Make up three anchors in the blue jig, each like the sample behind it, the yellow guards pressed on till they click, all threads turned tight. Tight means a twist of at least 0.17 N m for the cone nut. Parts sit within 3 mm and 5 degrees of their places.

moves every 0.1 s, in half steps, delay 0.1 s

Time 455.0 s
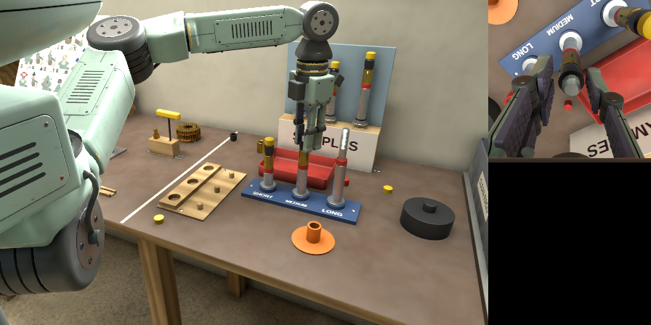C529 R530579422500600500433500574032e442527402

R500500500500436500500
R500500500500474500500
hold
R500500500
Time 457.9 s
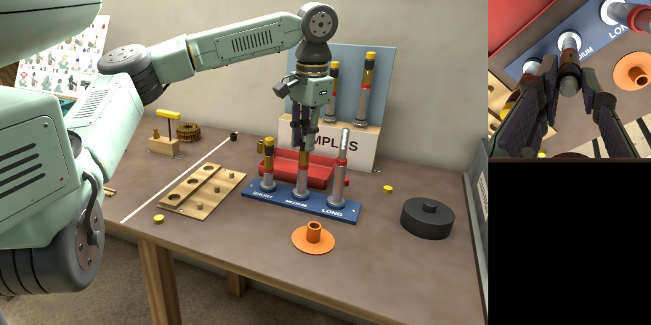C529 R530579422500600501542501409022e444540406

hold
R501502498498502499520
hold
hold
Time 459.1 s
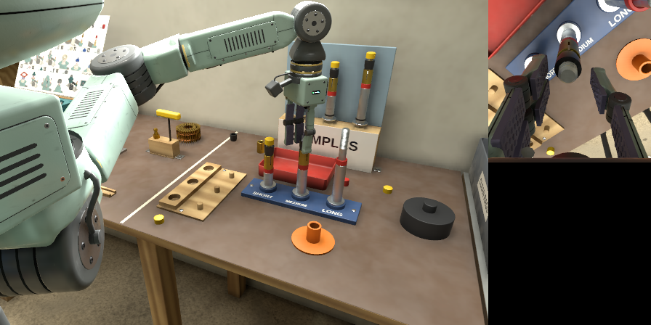C529 R523577419500600501540500408042e434539406

R400510472499480502500
R396524476499478502500e389486473
R398532478499474502500e391482464
R396536476499470502500e394494461
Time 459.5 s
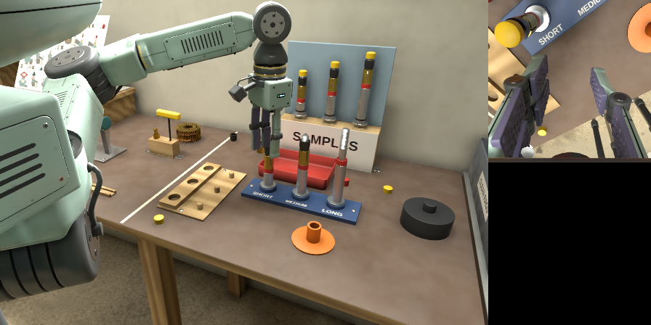C529 R503580414500600501553501415042e412537401

R399538479497470500500
R401538480497470500500
R396538479497470500500
R399536479499470502500
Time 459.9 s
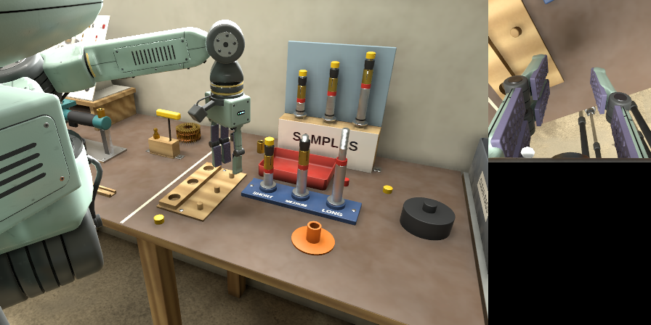C529 R482588409500600501570500428042e391541392

R402536479499472502500
R402538479499474502500
R404542480500474500500
R408548481500472500500
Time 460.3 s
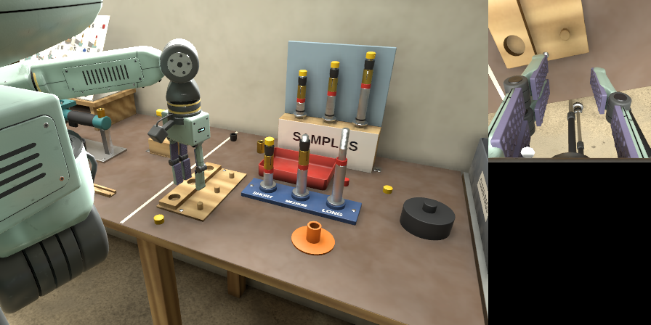C529 R462595405500600500582500443042e373547377

R428544485499476502500
R448538490499480502500
R473522495
hold
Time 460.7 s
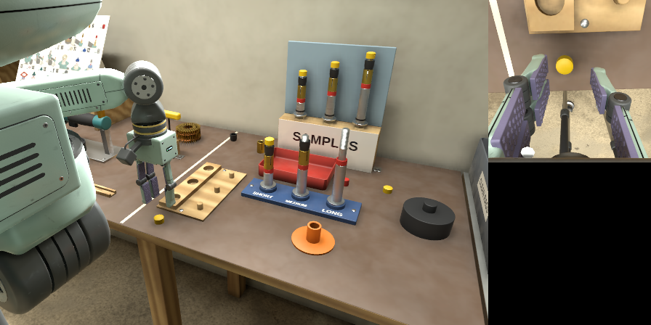C529 R448604402501600500590500457042e365552367

R500500500
hold
R500504500
R500524500
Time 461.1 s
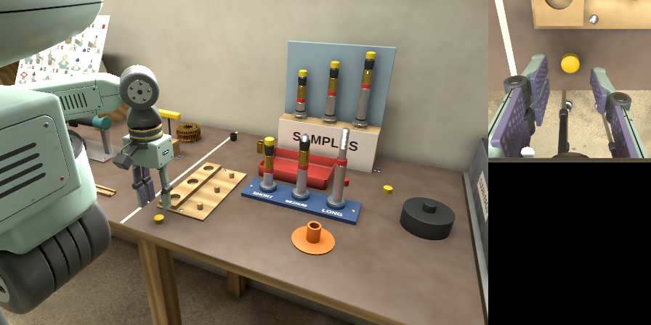C529 R448604402500600500590500457042e365552367

R500544497
R500550497
R500542500
R500526500
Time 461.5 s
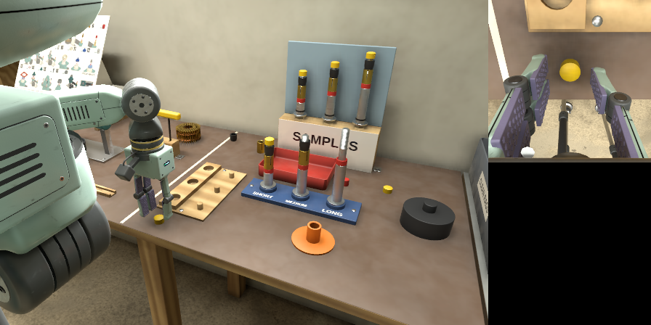C529 R448612402500600500590500457042e364556367

hold
hold
hold
R500500500500498500460
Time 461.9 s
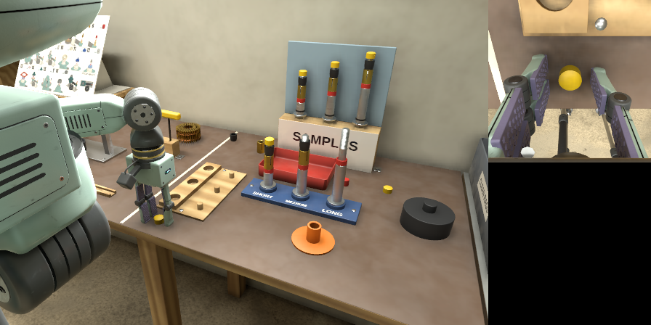C529 R448615402500600500590500457042e364557367

R500500500500498500460
R500500500500500500460
R500500500500500500463
hold
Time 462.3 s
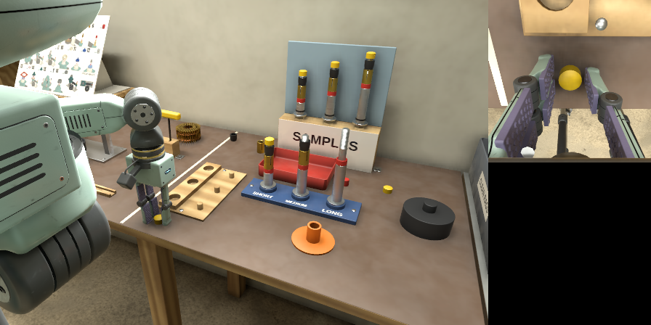C529 R448615402500600500591500458021e364557367

hold
hold
hold
hold
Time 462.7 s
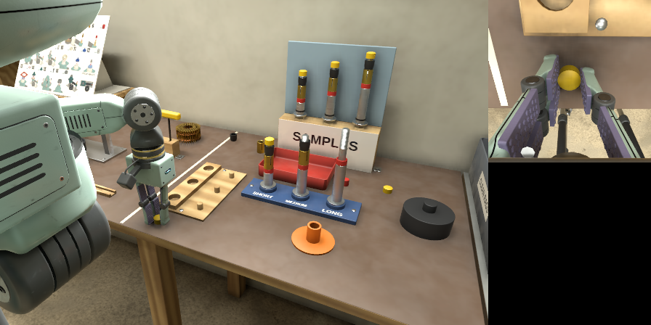C529 R448615402500600500591500458020e364557367

hold
R502484501
R504458501
R517434504
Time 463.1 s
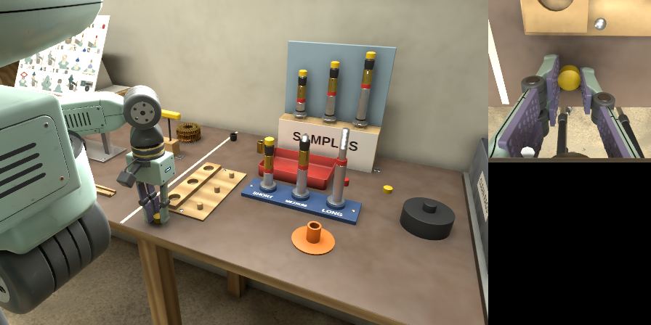C529 R448611402500600500591500458020e365555367

R539422510
R562426517
R582436521
R591450523
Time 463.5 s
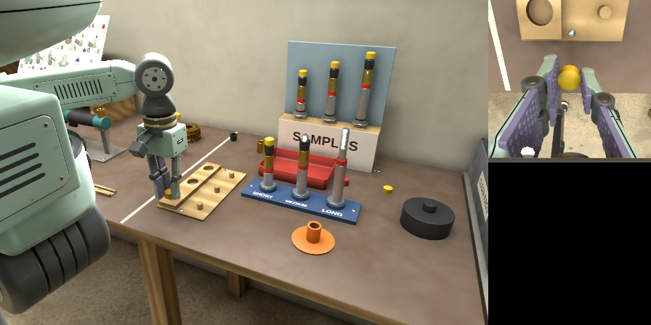C529 R459596405500600500591500458020e374546378

R595454524
R600456525
R598460524
R598460524e591462547
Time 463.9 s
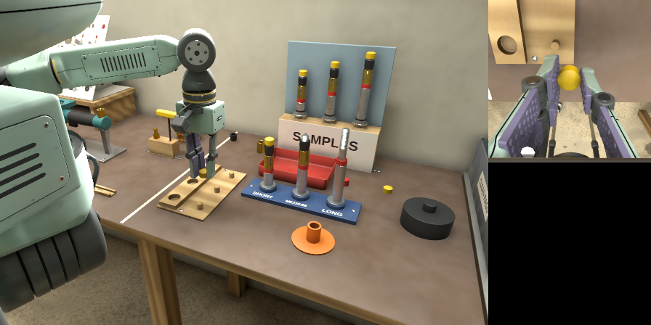C529 R479587410500600500591500458020e392538391

R597460526
R597460526
R597460526
R598460524
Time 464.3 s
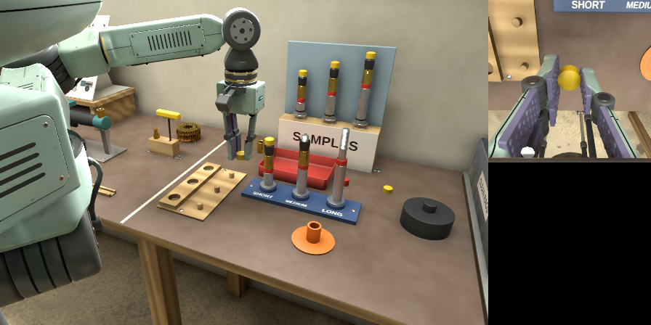C529 R499579415500600499591500458020e412532399

R595462524
R598462524
R597464526
R588470523
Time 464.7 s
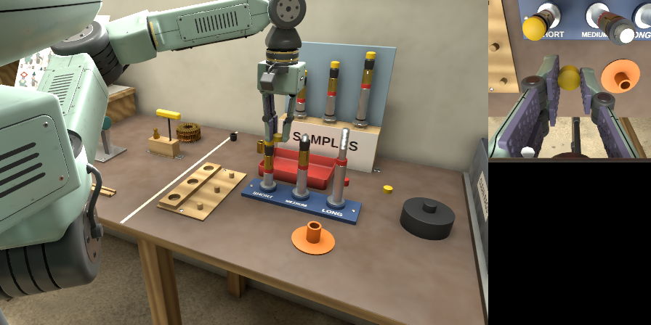C529 R519571420500600499591500458020e432528402

R575478520
R548490512
R520496507
R503500503
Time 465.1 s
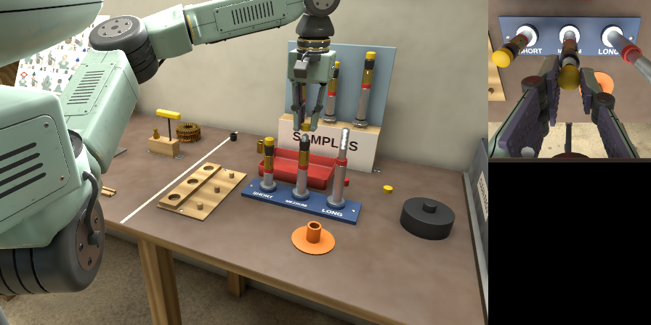C529 R530568422500600500591500458020e444527402

hold
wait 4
R499500502
hold
hold
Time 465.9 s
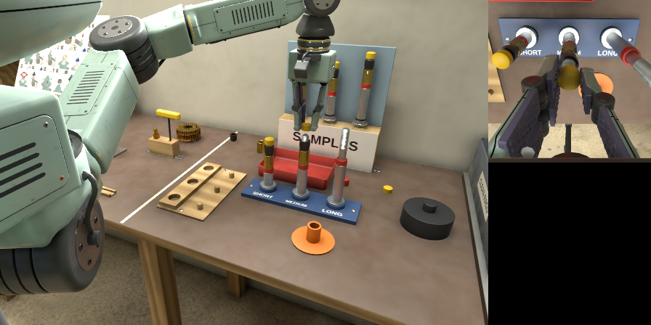C529 R530568423500600500591500458020e444527402

hold
R501512498
R500524497
R500528497
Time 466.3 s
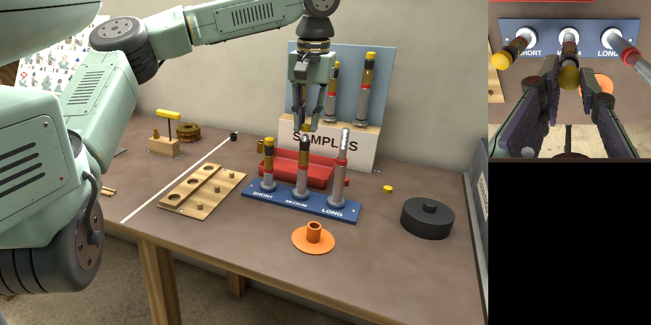C529 R530570422500600500591500458020e444528402

R500524500
R500520500
R499520502
R499528502
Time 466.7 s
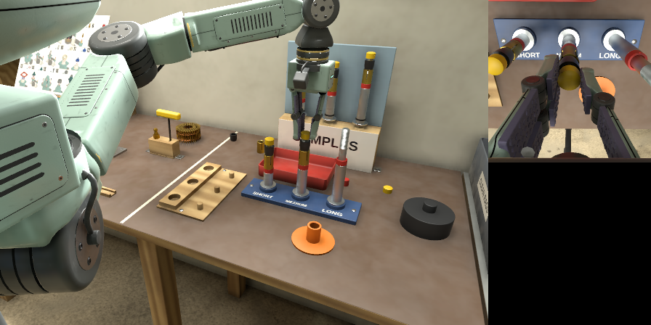C529 R530573422501600501591500458020e443530403

R500534503499500502500
hold
R502532501
hold
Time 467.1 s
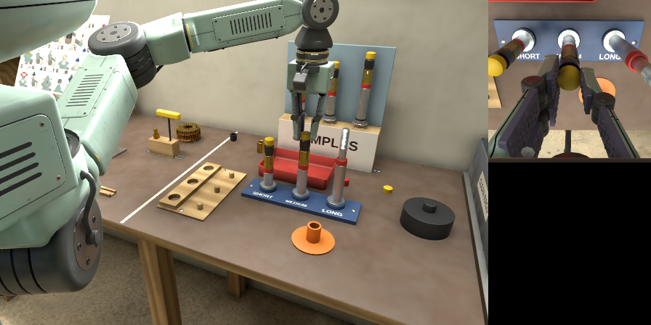C529 R530573422501600501591500458020e443530403

hold
R499516502
R499502502
R502496501
R500492500
hold
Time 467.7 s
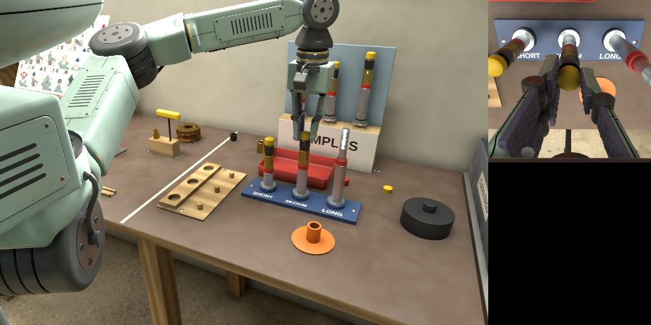C529 R530573422500600500591500458020e443530403

hold
R500494500
hold
hold
R498500499
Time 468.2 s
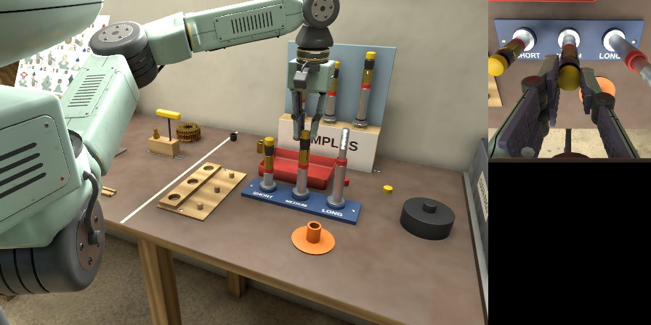C529 R530573422500600500591500458020e443530403

R498504499
R500504500
hold
hold
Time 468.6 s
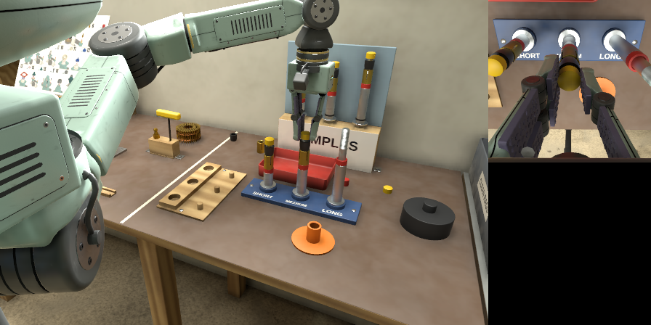C529 R530573422500600500591500458020e443530403

hold
R500500500500500500522
hold
hold
hold
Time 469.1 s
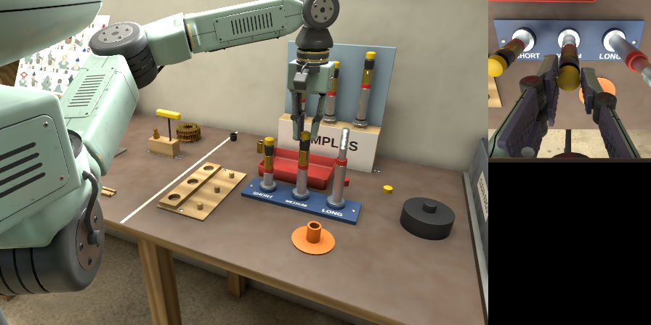C529 R530573422500600500591500458029e443530403

hold
hold
R500484500
R500456500
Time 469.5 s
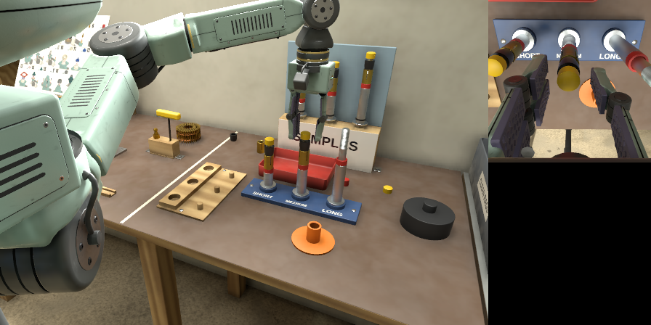C529 R530573422500600500591500458042e443530403

R500434500
R498430499
R500448497
R500474500
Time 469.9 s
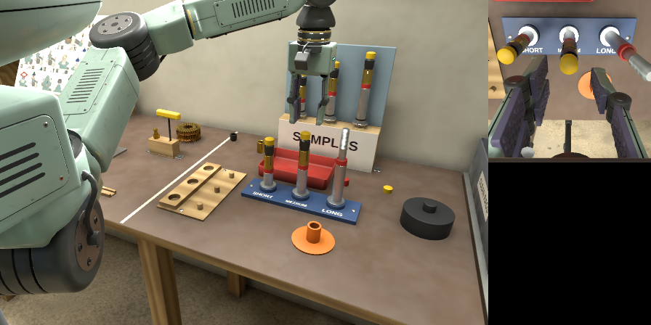C529 R530561422500600500591500458042e446524400

R500494500500500503500
hold
hold
B504502500
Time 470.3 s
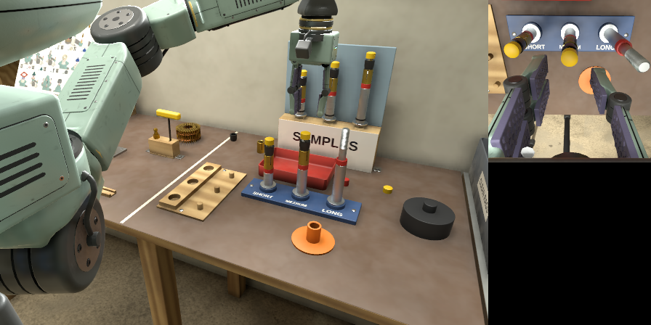C529 R530559422499600500591501458042e446524400

B515506501
B530511502
R500506506 B544516503
B551518503
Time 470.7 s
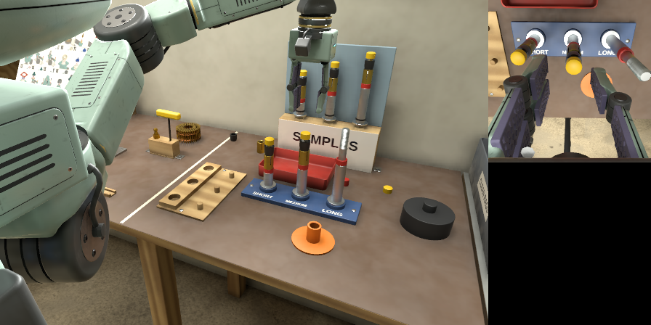C529 R530559431499600500591501458042e447524411

B553519503
B546516503
B534512502
B518507501
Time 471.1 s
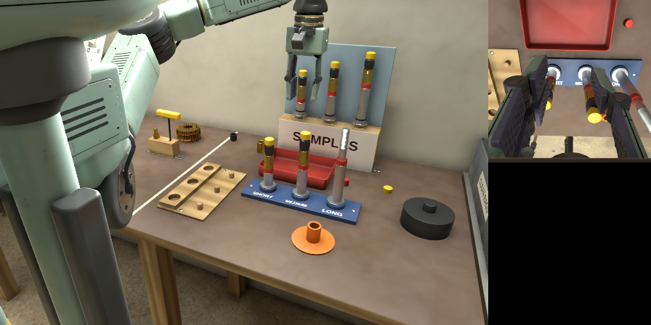C529 R531559454499600500591501459042e448524432

hold
hold
hold
hold
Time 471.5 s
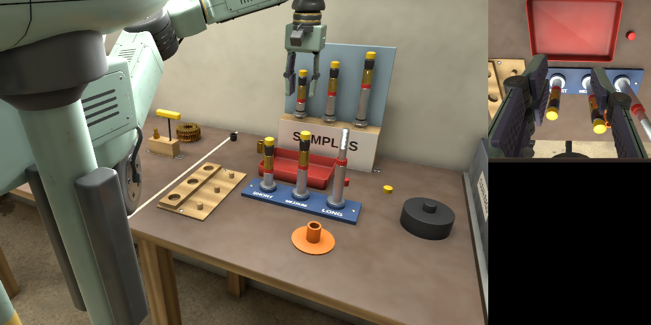C529 R531559456499600500591501459042e448524433

hold
hold
hold
R486514522
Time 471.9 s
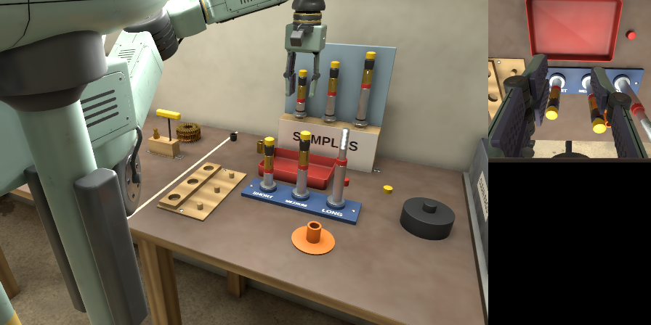C529 R531559456499600500591501459042e448524433

R469530545
R454546569
R449552577
R445556582500502500500
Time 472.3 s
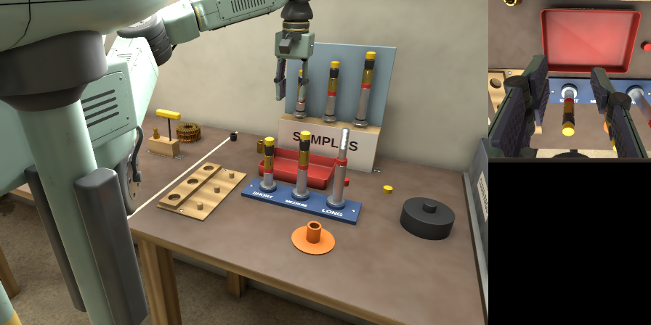C529 R523567468499600500591501459042e442529435

R446558580
R449566575
R454576569
R462588557
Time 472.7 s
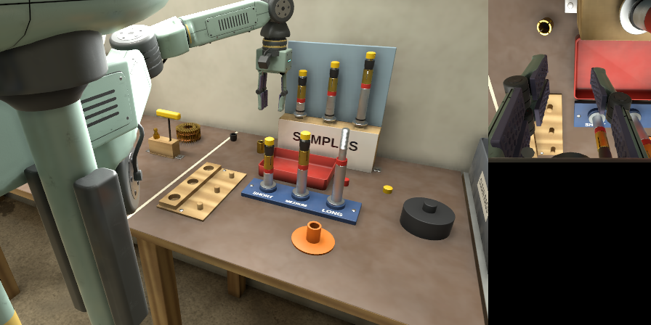C529 R512581484499600500591501458042e437537438

R469590545
R478582531
R486566519
R495536509
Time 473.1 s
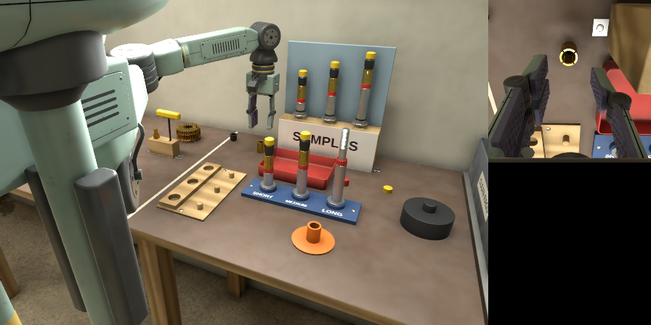C529 R507597491499600500591501458042e434545440

R499512502
hold
hold
hold
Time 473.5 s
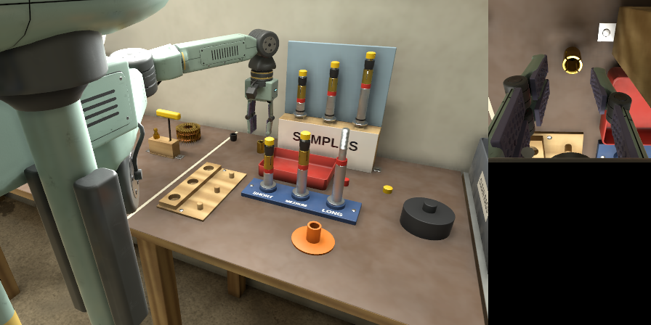C529 R507599491499600500591501458042e434546440

hold
R501500498
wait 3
R503530497500502500500
R504558498
R503572497
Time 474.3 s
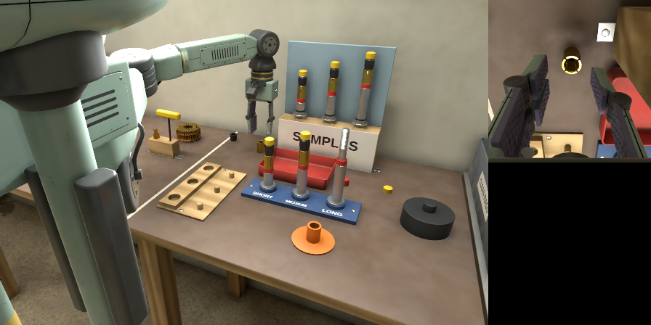C529 R508600491499600500591501458042e434547440

R501558498
R500534500
R500512500
hold
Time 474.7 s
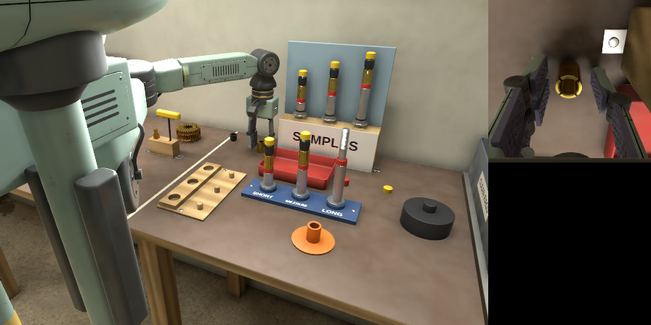C529 R508612490499600500590501457042e433552441

hold
R500498500498500499460
R500500500498500499460
R500500500500500500460
R500500500500500500461
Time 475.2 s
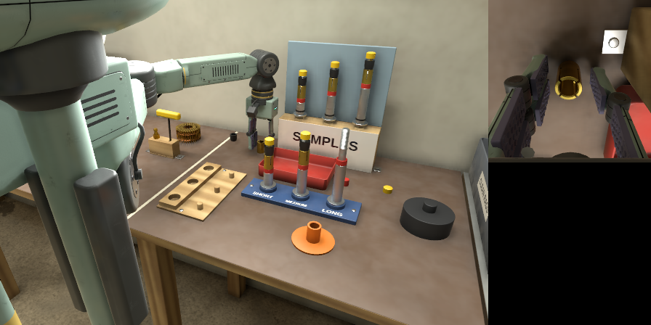C529 R508612490500600500590500457035e433553441

hold
hold
hold
hold
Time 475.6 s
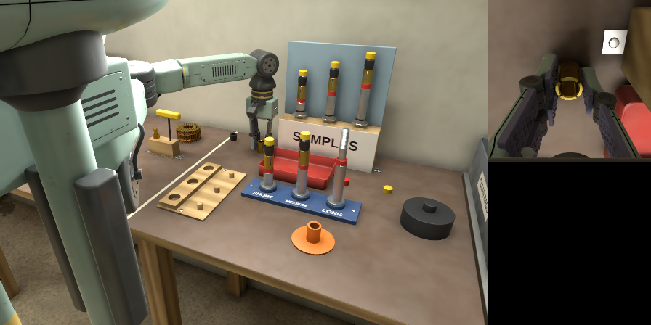C529 R508612490500600500590500457022e433553441

hold
hold
R500482500
R500452500
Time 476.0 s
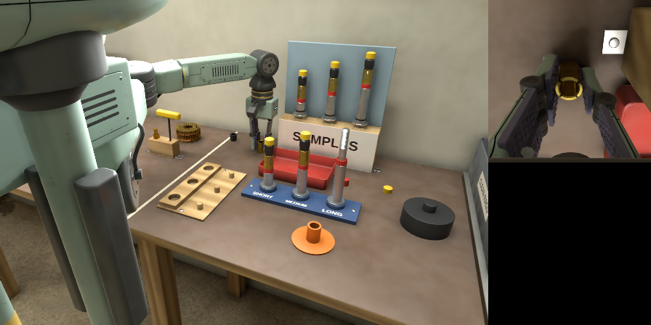C529 R508612490500600500590500457022e433552441

R504420495
R509400484
R519396469
R529402451500500500500
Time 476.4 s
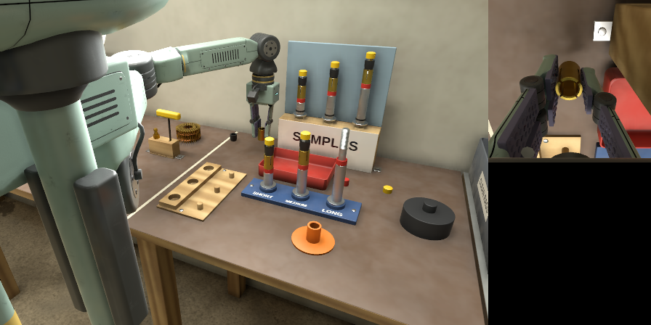C529 R509595488500600500590500457022e434543439

R539422433
R548438417500500500500
R552454410
R556458405
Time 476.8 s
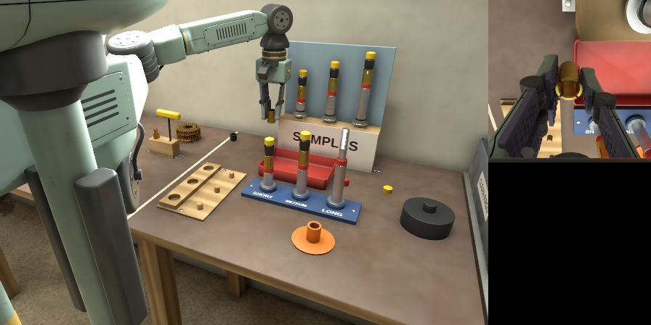C529 R518580474500600500590500457022e437535437

R556464405
R556464405
R556464405
R556462405
